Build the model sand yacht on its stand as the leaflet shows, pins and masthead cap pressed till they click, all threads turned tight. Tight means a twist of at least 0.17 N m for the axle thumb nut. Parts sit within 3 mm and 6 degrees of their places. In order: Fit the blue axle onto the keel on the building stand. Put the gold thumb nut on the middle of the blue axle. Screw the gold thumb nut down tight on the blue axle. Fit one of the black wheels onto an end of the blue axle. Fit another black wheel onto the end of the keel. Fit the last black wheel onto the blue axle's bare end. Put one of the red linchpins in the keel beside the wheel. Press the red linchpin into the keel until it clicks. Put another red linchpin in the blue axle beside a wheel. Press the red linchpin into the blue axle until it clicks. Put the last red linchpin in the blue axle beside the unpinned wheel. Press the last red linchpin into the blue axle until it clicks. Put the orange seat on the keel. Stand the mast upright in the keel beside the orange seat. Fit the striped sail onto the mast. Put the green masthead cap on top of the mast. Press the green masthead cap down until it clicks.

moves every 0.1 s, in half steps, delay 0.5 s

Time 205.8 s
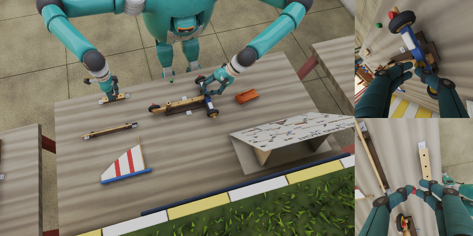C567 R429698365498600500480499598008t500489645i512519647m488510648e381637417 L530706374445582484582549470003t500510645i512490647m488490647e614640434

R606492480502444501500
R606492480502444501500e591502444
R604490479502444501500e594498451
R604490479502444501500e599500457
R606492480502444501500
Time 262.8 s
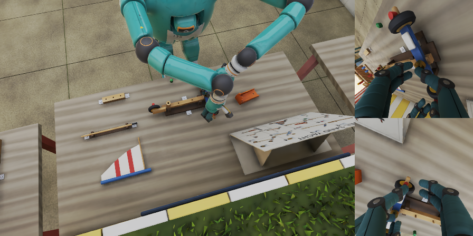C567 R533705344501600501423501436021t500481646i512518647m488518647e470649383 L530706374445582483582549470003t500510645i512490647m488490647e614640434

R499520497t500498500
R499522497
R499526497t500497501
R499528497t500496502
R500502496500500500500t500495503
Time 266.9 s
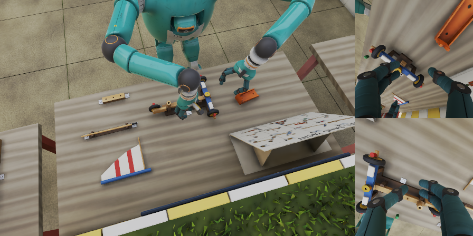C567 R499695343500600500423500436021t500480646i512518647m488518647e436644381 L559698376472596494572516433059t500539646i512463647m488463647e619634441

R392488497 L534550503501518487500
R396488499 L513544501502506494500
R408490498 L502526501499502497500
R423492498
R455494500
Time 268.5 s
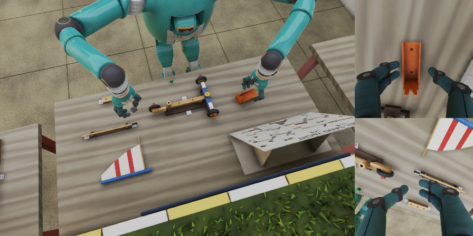C567 R447689343500600500423500436021t500480646i512518647m488518647e398641398 L584714378500600500541500409059t500539646i512463647m488463647e620638440

hold
L500504500
hold
hold
Lt500495500i500504500m500504500
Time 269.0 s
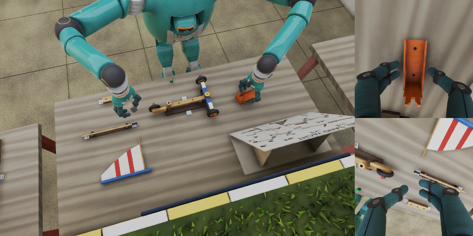C567 R447689343500600500423500436021t500480646i512518647m488518647e398641398 L582722379500600501544501410059t500539646i512463647m488463647e620641439

Li500505500m500505500
Lt500495500i500505500m500505500
Lt500494500i500505500m500505500
Lt500494500i500505500m500505500
Lt500494500i500505500m500505500
Lt500497500i500505500m500505500
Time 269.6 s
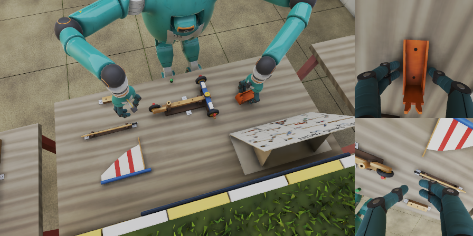C567 R447689343500600500423500436021t500480646i512518647m488518647e398641398 L582723379500600501544501410054t500536646i512465647m488465647e620642439

Lt500495498i500503499m500503499
Lt500486496i500509498m500509498
Lt500478493i500515496m500515496
L500496500t500477492i500517495m500517495
L500484500i500518495m500518495
L498468499500502500500
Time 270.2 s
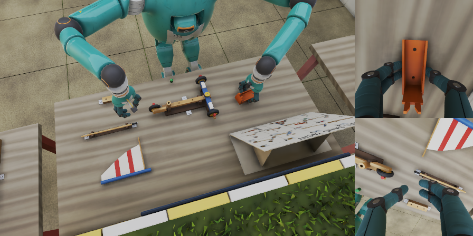C567 R447689343500600500423500436021t500480646i512518647m488518647e398641398 L582723379500600501544501410043t500531646i512470647m488471647e620642439

L494452498500510500500e496474502
Re501490503 L488440497500522500500e496468502
L468436494500550500500e487474494
L449440491500580500500e478480483
L437444490500596500500e470480476
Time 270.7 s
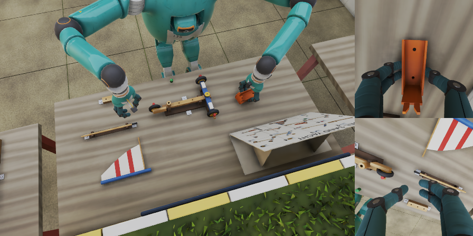C567 R447690343500600500423500436021t500480646i512518647m488518647e398641398 L582721379500600500544501410040t500528645i512471647m488471647e620640440

L433450490500600500500
L428456487499600502500
L422474488500600500500
L416480486500602500500
L416482486500600500500
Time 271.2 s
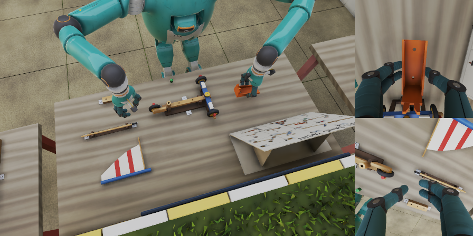C567 R447690343500600500423500436021t500480646i512518647m488518647e398640398 L574705378500600500500500400040t500528645i512471647m488471647e615634437

L416484486499600502500
L415484488499602502500e442500465
L415484488497602501500e436496466
L415484488497600501500
L418492487500600500500
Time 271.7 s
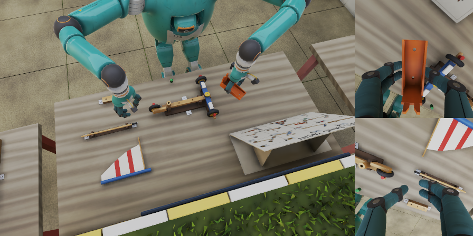C567 R447690343500600500423500436021t500480646i512518647m488518647e398640398 L553696374500600501419500441040t500528645i512471647m488471647e603633427

L419500486500600500500
R500500500 L420514487499600502500
L426528490497598501500
L434542491497588501500
L445548493500572500500
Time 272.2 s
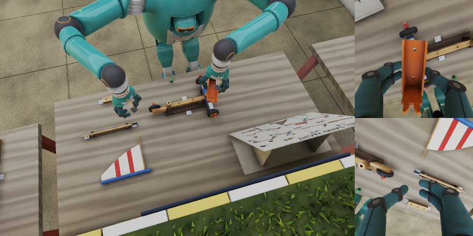C567 R447690343500600500423500436021t500480646i512518647m488518647e398640398 L530692371500600500405500530040t500528645i512471647m488471647e586634418

L467550496500544500500
L489546498500518500500
L500528500
L500510500
hold
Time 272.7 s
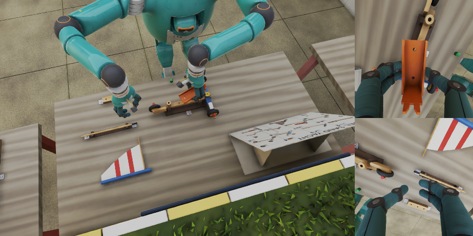C567 R447689343500600500423500436021t500480646i512518647m488518647e398640398 L510699368500600500461500592040t500528645i512471647m488471647e569642412

hold
hold
L502502501497500501500
L503506499496502500500
L503508499497502498500
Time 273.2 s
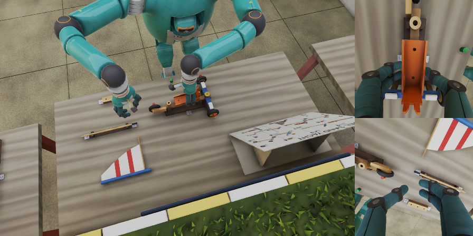C567 R447689343500600500423500436021t500480646i512518647m488518647e398640398 L508706368500600500474500597040t500528645i512471647m488471647e568646412

L501508498
L500508500498500499500
L502510501
L502512501
L501512498
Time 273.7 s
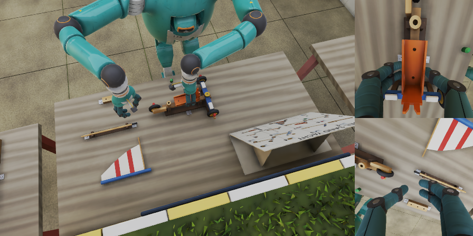C567 R447689343500600500423500436021t500480646i512518647m488518647e398640398 L508707368500600498475502597040t500528645i512471647m488471647e569646412

L500510500
L500508500
hold
L500502500
hold
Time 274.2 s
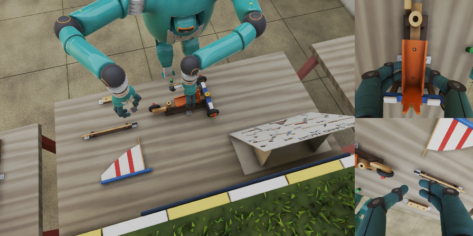C567 R447689343500600500423500436021t500480646i512518647m488518647e398640398 L508710368501600498475503597040t500528645i512471647m488471647e569647412

hold
Ri500501500m500501500
Rt500490503i500511503m500511503
Rt500472505i500527504m500527504
Rt500456502i500545502m500546502
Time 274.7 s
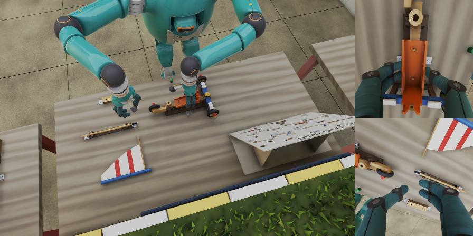C567 R447689343500600500423500436021t500480646i512518647m488518647e398640398 L508711368501600497475503597040t500528645i512471647m488471647e569648412

Rt500459497i500544497m500544497
Ri500530495m500530495
Rt500485496
hold
hold
R494510498500524500500t500506500i500495500m500495500 Lt500486496i500512497m500512497
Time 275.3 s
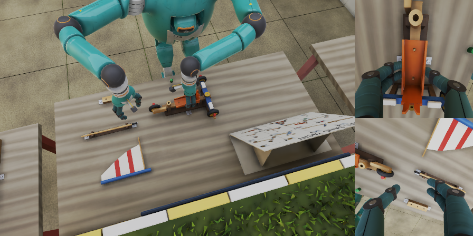C567 R447689343500600500423500436091t500446651i512553651m488553652e398640398 L508711368501600497475503597040t500528645i512471647m488471647e569648412

R487520494500552500500t500512500i500488500m500488500 Lt500497499i500503499m500503499
R481530493500572500500t500511500i500489500m500489500 Lt500501500i500499500m500499500
R479534491500584500500t500509499i500490499m500490499 L500500500t500502500i500498500m500498500
R477538492500594500500t500507499i500490499m500490499 L500488500t500503500i500497500m500497500
R475538491500600500500t500506500i500489500m500489500 L500470500t500506500i500495500m500495500
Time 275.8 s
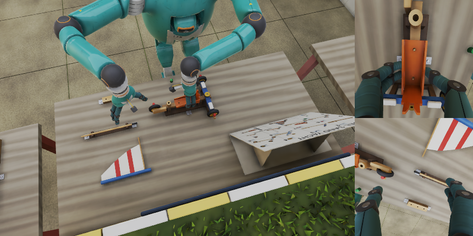C567 R447690343500600500422500437126t500425646i512574647m488574647e398640398 L508711368501600497475503597040t500528645i512471647m488471647e569648412

R475538491500600500500t500506500i500488500m500488500 L500450500t500508500i500493500m500493500
R475540491500600500500t500507500i500487497m500488497e494506506 L502434501i500495500m500495500
R475540491500600500500t500508500i500488493m500488493e493504503 L508424503
R475538491500600500500t500508500i500487485m500487486e493508503 L520420506
R477542492500592500500t500508498i500488487m500488487e494512501 L545424512
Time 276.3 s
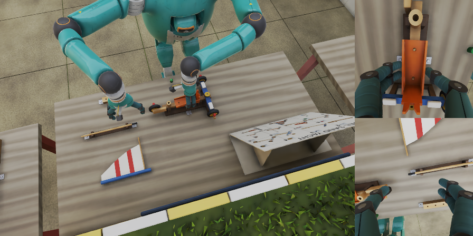C567 R441698341500600500400500507097t500441646i512555646m488556646e395643400 L508709368501600498475502597047t500532645i512468647m488468647e569646412

R481542493500580500500t500509494i500490492m500489492e498510499 L567426517
R491542496500550500500t500509490i500490497m500490496 L569436518
R497544498500522500500t500511487m500494499 L559448516
R498530499t500511490i500495500m500494500 L533474512
Rt500509494i500495500m500495500 L511490502
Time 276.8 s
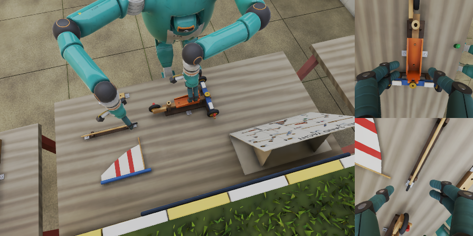C567 R434709338500600500446500584066t500452646i512534636m488535636e394645400 L511691369501600497475503597059t500539645i512462647m488462646e573636414

R500500500t500507498i500496500m500495500 L500498500
Rt500506499m500497500
Rt500506500
R489500498t500503500
R473502494t500505498i500497498m500497498
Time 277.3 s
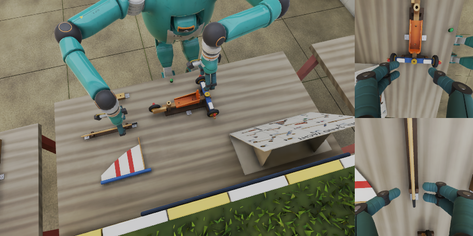C567 R432718338500600500474500597037t500469631i512523631m488523631e394648400 L525678373501600497475503597059t500539645i512462647m488462646e584630418

R473504494t500501500i500499500m500499500
R486502496t500503499i500497499m500497499
R498500499501500498500t500499501i500501501m500501501
Rt500501501
hold
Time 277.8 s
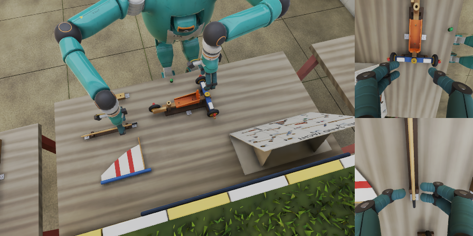C567 R431718337500600500474500597025t500477630i512519630m488519631e393648401 L525678373501600497475503597059t500539645i512462647m488462646e584630418

R500508500t500501500
R503518499499502502500m500501500
R503526499
R500526500
R498516499
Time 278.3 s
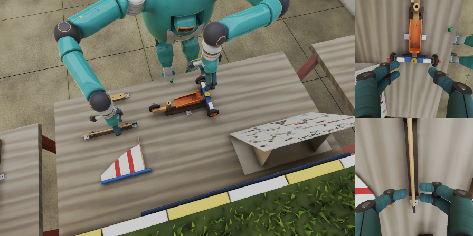C567 R428719337501600500474500597022t500479630i512518630m488518631e393648401 L525678373501600497475503597059t500539645i512462647m488462646e584630418

R500506500
hold
hold
Rt500501500i500499500m500499500
Rt500505500i500495500m500495500
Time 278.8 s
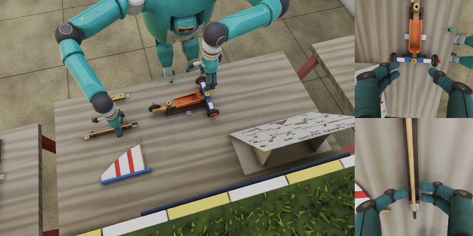C567 R428724337500600500475500597022t500480630i512519631m488519631e393650400 L525678373501600497475503597059t500539645i512462647m488462646e584630418

Rt500505500
Rt500504500i500495500m500495500
Rt500503500i500495500m500495500
Rt500503500i500495500m500495500
Rt500503500i500495500m500495500
Rt500504500i500495500m500495500
Rt500504500i500495500m500495500
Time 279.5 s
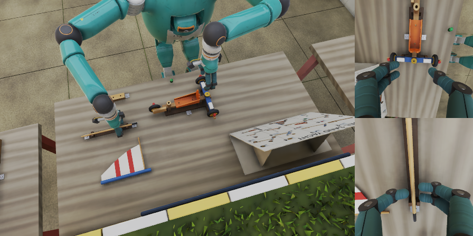C567 R428724337500600500475500597014t500484630i512515631m488515631e393650400 L525678373501600497475503597059t500539645i512462647m488462646e584630418

Rt500504500i500496500m500495500
Rt500501499i500499499m500499499
Rt500502497i500498498m500498498
hold
R500492500t500505497i500496498m500496498
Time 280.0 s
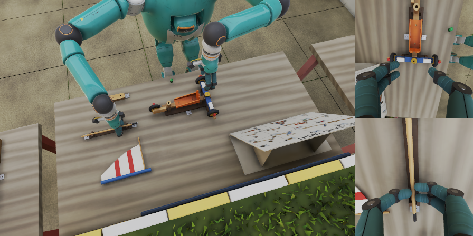C567 R428724337500600500475500597003t500488630i512508631m488508631e393650400 L525678373501600497475503597059t500539645i512462647m488462646e584630418

R500476500i500495498
R500456500
R500442500t500506497m500495498
R508438503502516494500
R521442509506538483500
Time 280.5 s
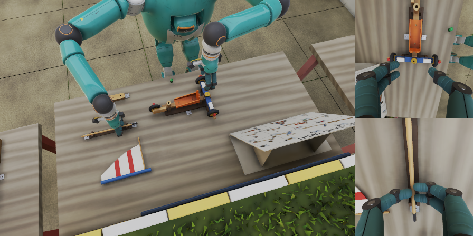C567 R428724337500600500475500597002t500488629i512507631m488507631e393650400 L525678373501600497475503597059t500539645i512462647m488462646e584630418

R534454514513562473500
R545464519517582463500
R551472524522592459500e478486526
R551474524529592459500 Le499494502
R553472525538590460500 L500500500
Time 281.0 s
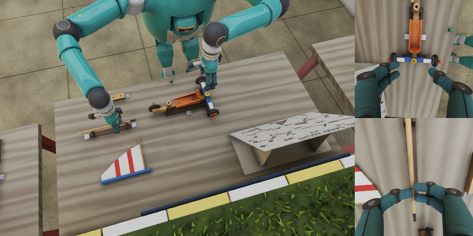C567 R430711337503600500483500599002t500488630i512507631m488507631e392645402 L525678373501600497475503597059t500539645i512462647m488462646e584630418

R551472524543586459500
R551476524550582459500
R552474522558578459500
R554474523565572458500
R553474525569566459500
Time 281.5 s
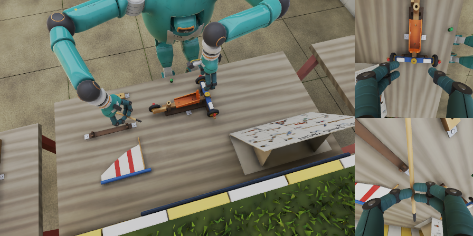C567 R443702343539592502553475581001t500488630i512507631m488507631e387642408 L525678373501600497475503597059t500539645i512462647m488462646e584629419

R553474525575560458500
R554474523581556459500
R552476522584548462500
R554476523588542459500
R556476524589534458500
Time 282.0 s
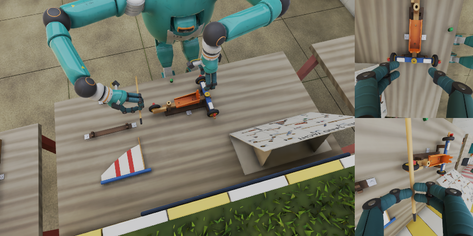C567 R459694349573568502568427505001t500488630i512507631m488507631e383642413 L525678373501600497475503597059t500539645i512462647m488462646e584630419

R556476524592526457500
R552480522590520460500e510520485
R549488520583514463500e511520483
R535508516560508474500
R516534508528504487500i500494497m500495497
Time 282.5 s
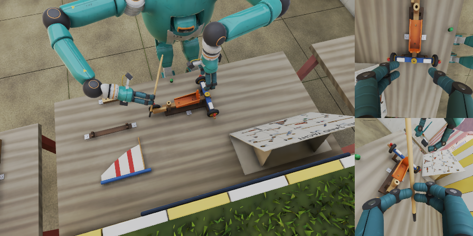C567 R474687355594533502524439425001t500488630i512507631m488507631e382645414 L525678373501600497475503597059t500539645i512462647m488462646e584630419

R503534502508502495500
R500518500
hold
hold
R500500500500500500500
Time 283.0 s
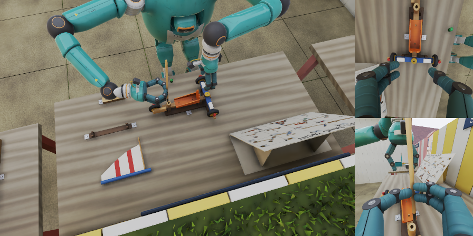C567 R486684360600501500500499400001t500488630i512507631m488507631e384651410 L525678373501600497475503597059t500539645i512462647m488462646e584629419

R498502499
R498506499
R497510501499500502500
R499510502
R500510500
R501510498
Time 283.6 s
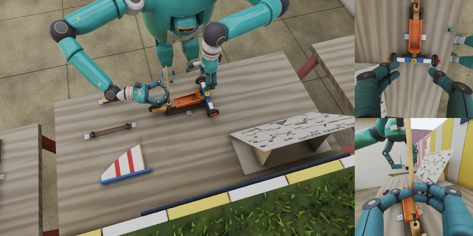C567 R486688360600500499499500400001t500488630i512507631m488507631e384653409 L525678373501600497475503597059t500539645i512462647m488462646e584629419

R501510498
R500510500
R500510500
R500510500
R500510500
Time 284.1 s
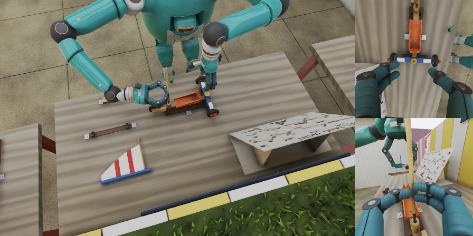C567 R486691360600501499499500400001t500488630i512507631m488507631e384654409 L525678373501600497475503597059t500539645i512462647m488462646e584629419

R500510500
R500510500
R500510500
R500510500
R500512500
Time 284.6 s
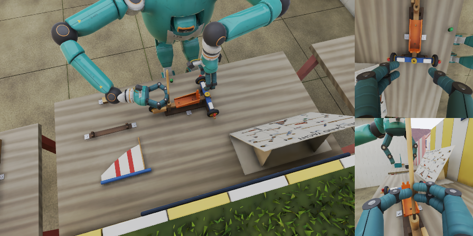C567 R486693360600501499499500400001t500488630i512507631m488507631e385655408 L525678373501600497475503597059t500539645i512462647m488462646e584629419

R500510500
R500510500
hold
R500500500
hold
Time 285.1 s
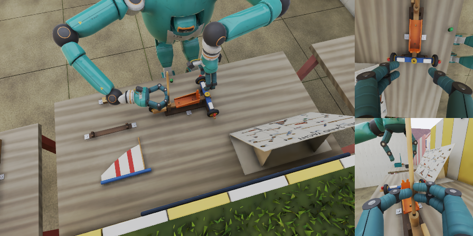C567 R486696360600501499499500400001t500488630i512507631m488507631e385657408 L525678373501600497475503597059t500539645i512462647m488462646e584629419

hold
hold
hold
hold
Rt500505497i500496497m500497498 L527500506496500500500
